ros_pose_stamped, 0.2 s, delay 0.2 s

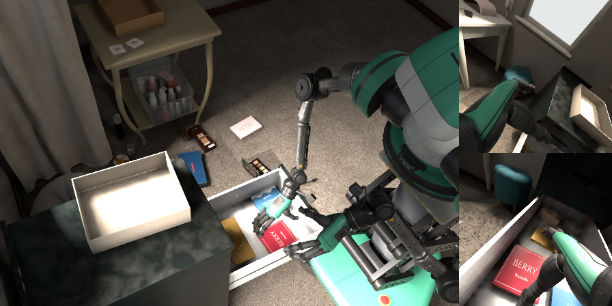R 329 -237 78, 3 28 -96, 100 5 5, 96, tips 19 -36 108, 22 130 107, 4 131 108, -12 132 104, -32 125 83. L 480 -2 560, 50 -72 -48, -75 -64 19, 96, tips 15 12 123, 21 -106 124, 4 -106 125, -13 -107 122, -28 -104 102. Camera 940 447 1641, -31 -54 -78, -88 47 2
right_pose: {position: {x: 0.3292, y: -0.2374, z: 0.0781}, orientation: {x: -0.681, y: -0.719, z: -0.113, w: 0.085}}
right_gripper: {position: 0.0960}
right_thumb: {thumb_x: 0.0189, thumb_y: -0.0360, thumb_z: 0.1083}
right_index: {index_x: 0.0216, index_y: 0.1301, index_z: 0.1068}
right_middle: {middle_x: 0.0041, middle_y: 0.1310, middle_z: 0.1081}
right_ring: {ring_x: -0.0125, ring_y: 0.1317, ring_z: 0.1039}
right_little: {little_x: -0.0318, little_y: 0.1250, little_z: 0.0833}
left_pose: {position: {x: 0.4795, y: -0.0019, z: 0.5604}, orientation: {x: 0.799, y: -0.317, z: 0.425, w: 0.284}}
left_gripper: {position: 0.0960}
left_thumb: {thumb_x: 0.0151, thumb_y: 0.0120, thumb_z: 0.1231}
left_index: {index_x: 0.0211, index_y: -0.1056, index_z: 0.1242}
left_middle: {middle_x: 0.0040, middle_y: -0.1062, middle_z: 0.1253}
left_ring: {ring_x: -0.0126, ring_y: -0.1069, ring_z: 0.1215}
left_little: {little_x: -0.0281, little_y: -0.1044, little_z: 0.1022}

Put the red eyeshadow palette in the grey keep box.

right_pose: {position: {x: 0.3282, y: -0.2340, z: 0.0628}, orientation: {x: -0.681, y: -0.719, z: -0.113, w: 0.085}}
right_thumb: {thumb_x: 0.0149, thumb_y: -0.0319, thumb_z: 0.1108}
right_index: {index_x: 0.0206, index_y: 0.1251, index_z: 0.1118}
right_middle: {middle_x: 0.0041, middle_y: 0.1248, middle_z: 0.1132}
right_ring: {ring_x: -0.0125, ring_y: 0.1255, ring_z: 0.1092}
right_little: {little_x: -0.0292, little_y: 0.1211, little_z: 0.0882}
